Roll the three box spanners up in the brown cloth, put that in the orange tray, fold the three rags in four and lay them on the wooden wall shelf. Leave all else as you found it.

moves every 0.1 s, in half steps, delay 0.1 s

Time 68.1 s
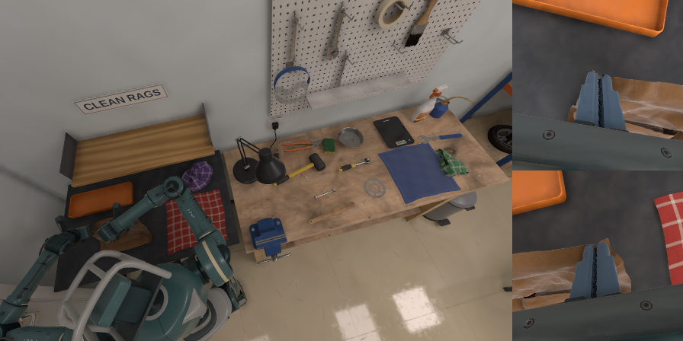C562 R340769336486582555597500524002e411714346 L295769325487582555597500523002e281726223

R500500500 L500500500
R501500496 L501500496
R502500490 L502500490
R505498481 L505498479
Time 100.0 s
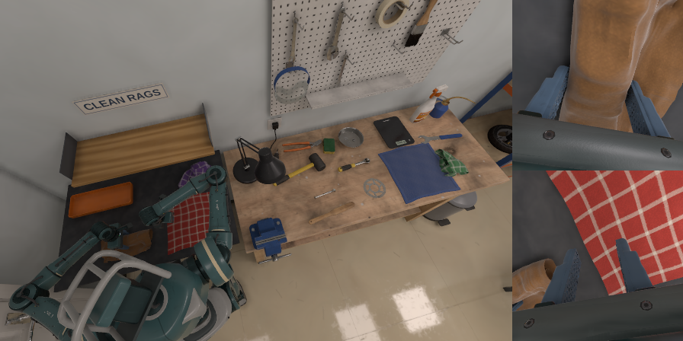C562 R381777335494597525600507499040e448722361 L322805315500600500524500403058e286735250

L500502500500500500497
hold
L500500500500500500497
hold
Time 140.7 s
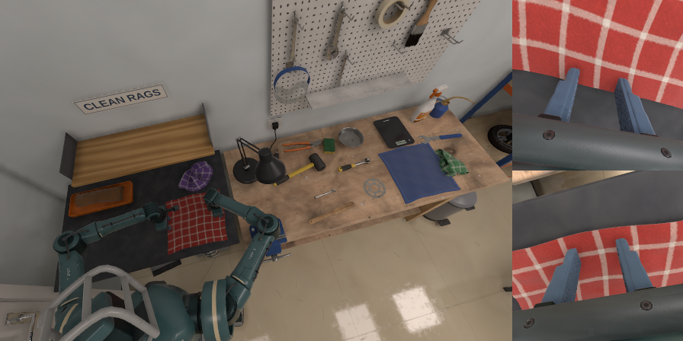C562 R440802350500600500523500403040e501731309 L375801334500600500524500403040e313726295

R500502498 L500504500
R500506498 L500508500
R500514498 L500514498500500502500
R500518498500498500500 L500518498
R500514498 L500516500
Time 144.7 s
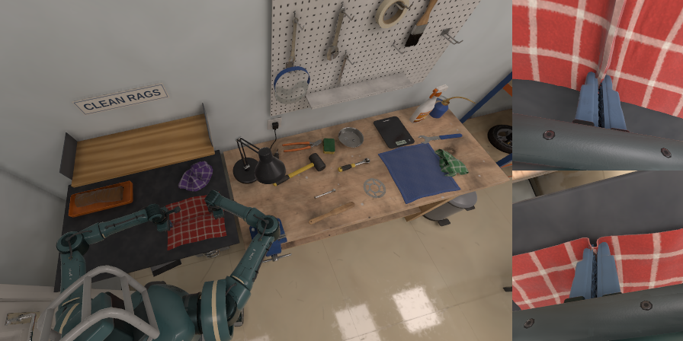C562 R440806349499600500524500403002e501733309 L375805333500600500524500403003e314729295

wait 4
L498506500
hold
hold
R502500500 L498498501
R500490502499500498500 L498488501
R499470504 L498468501
R497452503 L498452501
R497444503 L495446503
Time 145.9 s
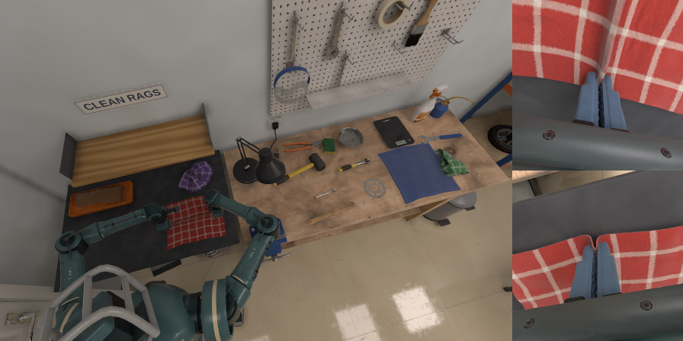C562 R439803349500600500524500403002e501732309 L375802334500600500524500403003e313727295

R497444505 L495446505500500500500
R492444508502500500500 L492444508502500500500
R487446511504500499500 L487446509504500501500e487466495
R482448514508500500500 L482448514508500502500
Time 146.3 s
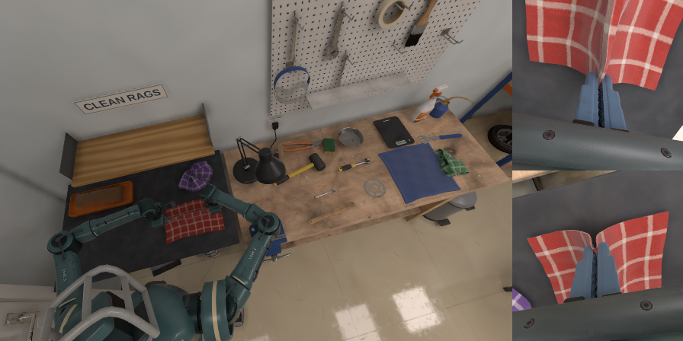C562 R438791351500600500524500403002e501727310 L374790335500600501524501403003e311721294

R477450519510500502500 L477450517510500502500
R477452519510500502500 L475450518510500502500
R476452521512500503500 L477452519510500502500
R474458522512500503500 L474456522511500505500
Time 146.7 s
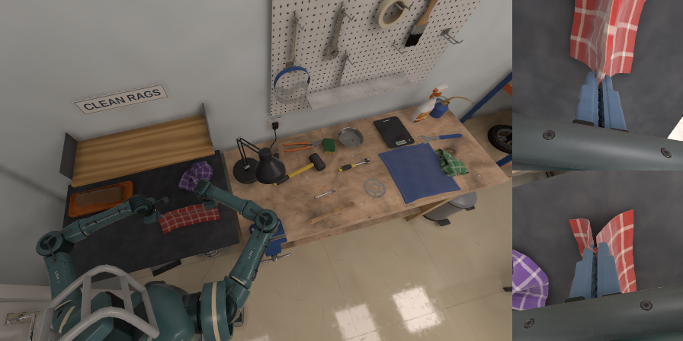C562 R434779354499600507524507403002e498722312 L369779338498600508524508403003e308715292

R473464526514500503500 L470466528513500505500
R468480535516500504500 L467480535516500504500
R465494543517500504500 L465494543517500504500
R462502546517500504500 L462500546517500504500e490494491
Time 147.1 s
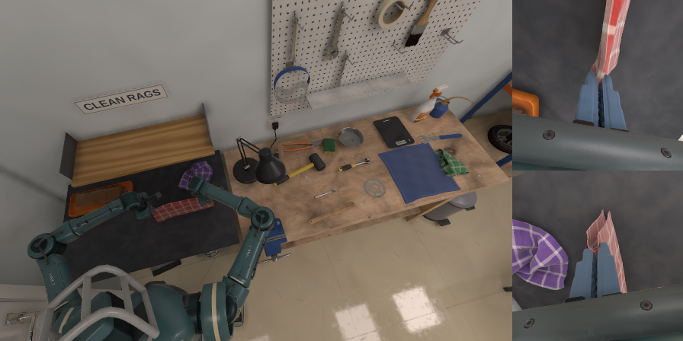C562 R427772360496598517524517404002e494719314 L363771344496598517523518404003e305712290

R462504546517500504500 L462504546517500504500
R462504546517500504500 L462502546517500504500
R465502543517500504500 L465504543517500504500
R474502531514500503500 L474504531514500503500
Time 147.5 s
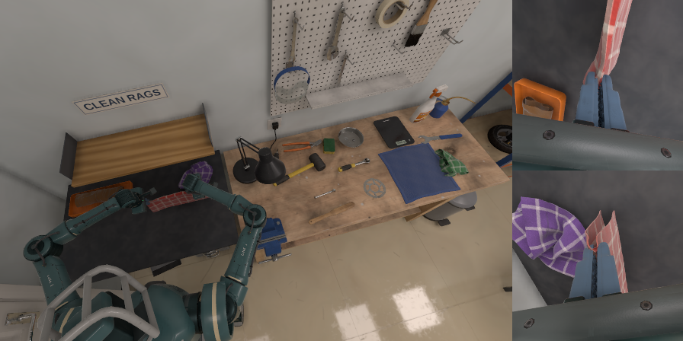C562 R419772370493595529523530407002e487720316 L355771354493595530523531408003e303711288

R485502519508500502500 L483502518508500502500
R494502509504500501500 L492500508
L497500503501500502500
R500500500
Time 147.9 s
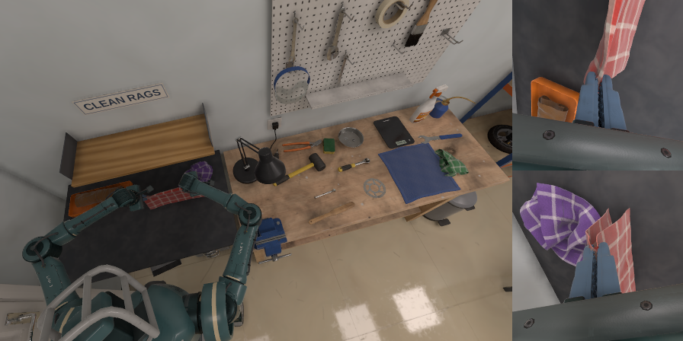C562 R415773375492593536522537410002e484721317 L350772359491593536522537410003e302712287

hold
hold
hold
hold
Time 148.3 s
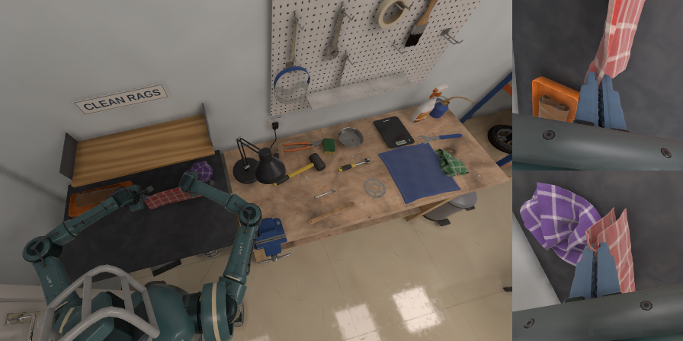C562 R415773375492593536522537410002e484721317 L350772359491593536522537410003e302712287

hold
hold
hold
hold
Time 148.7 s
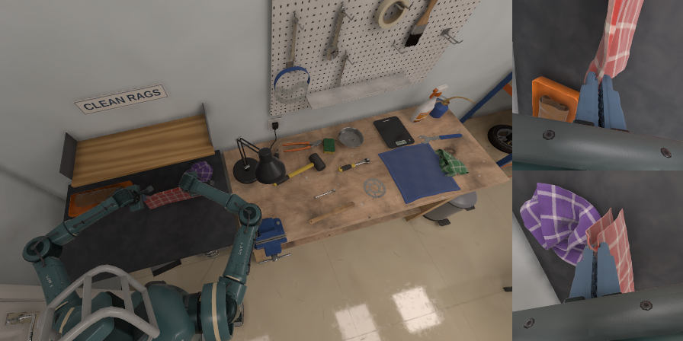C562 R415773375492593536522537410002e484721317 L350772359491593536522537410003e302712287

hold
hold
hold
hold
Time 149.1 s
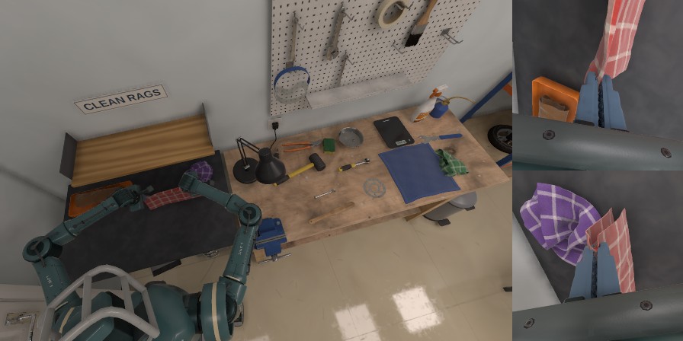C562 R415773375492593536522537410002e484721317 L350772359491593536522537410003e302712287

R503504497502500500500 L501504496502500500500
R504510493506500501500 L504510493504500499500
R504520484508500502500 L505520487506500500500
R505526481509500504500 L505528481510500502500
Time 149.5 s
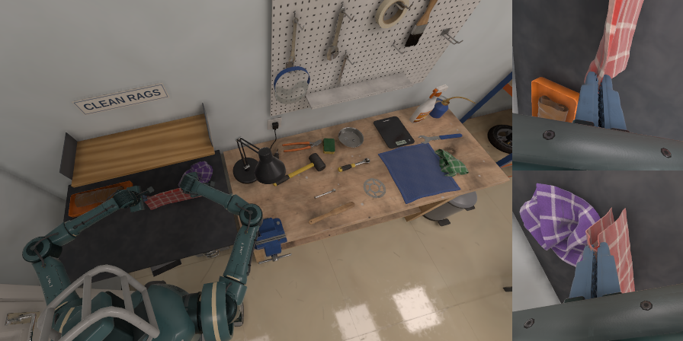C562 R415774375491592537522538410002e485721317 L351773359491592538522539410003e301713287

R506530477511500505500 L506530475510500502500
R507530473510500502500 L509530473510500502500
R507528471510500502500e525508490 L509530471510500502500
R507528471510500502500 L507528471510500502500
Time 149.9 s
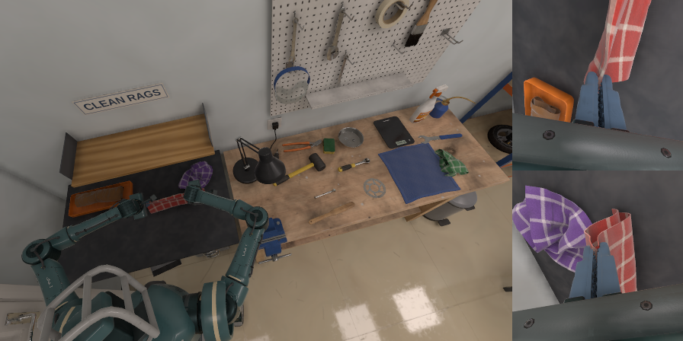C562 R417780369489589544521545413002e491725315 L352779354489589544521545413003e299716285

R508528469508500502500 L507528471508500502500
R508528469508500502500 L508528469508500502500
R507528471508500502500 L508528469508500502500e496508499
R508528469508500502500e508510494 L507528471508500502500e499510498
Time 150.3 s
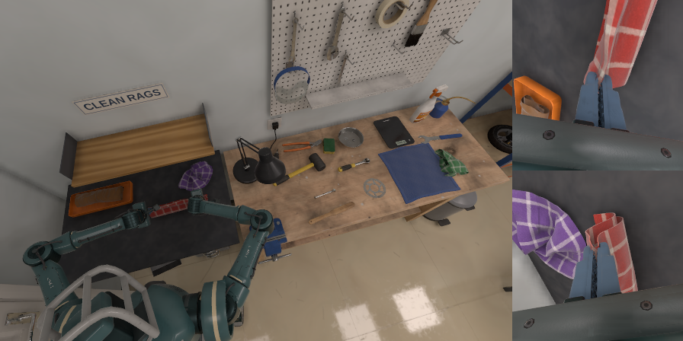C562 R418786363488586550520552417002e495728313 L354785347488586550521551417003e297719284

R508528469508500502500e517514490 L507526471508500502500
R508526469508500502500e517522488 L508528469508500502500
R508528469506500501500 L508528467508500502500
R508526469506500501500 L508526467506500501500
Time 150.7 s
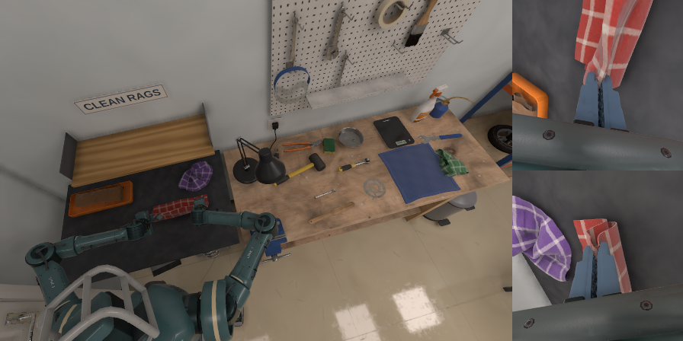C562 R420792356487582555520557420002e499731310 L356792340487583555520556420003e297722283

R508526467506500501500 L508526469506500501500
R508526467506500501500 L508526467506500501500
R508524467506500501500 L510526468506500501500
R508524467506500501500 L510524468506500501500
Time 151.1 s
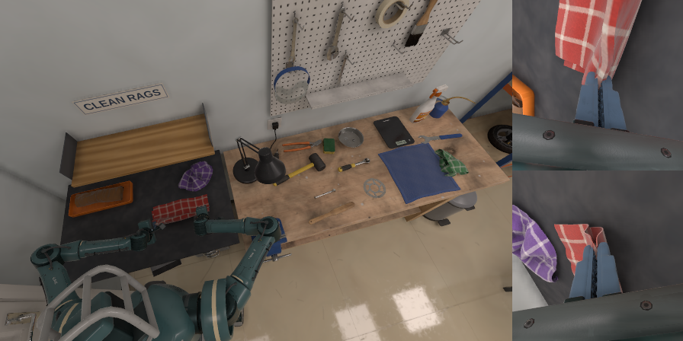C562 R422799348486579559519561423002e502737307 L358798332486580559519561423003e297729283

R508522467506500501500 L509520465506500501500
R508518469 L508518467506500501500
R506514475504500501500 L506514475e509512504
R504508484 L504508484
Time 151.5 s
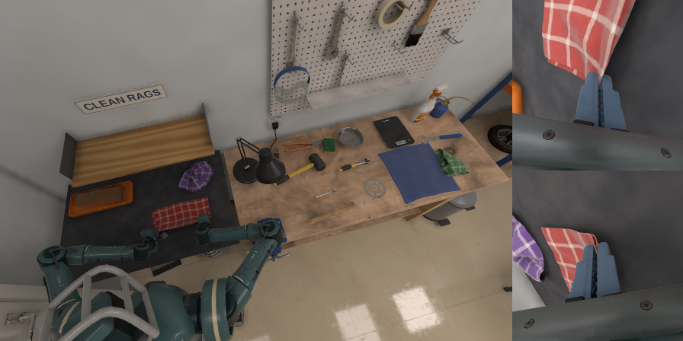C562 R423803342485577562519563425002e504740305 L359802326485577562519564425003e298733282

R502504492 L501502494
L500502498
hold
hold
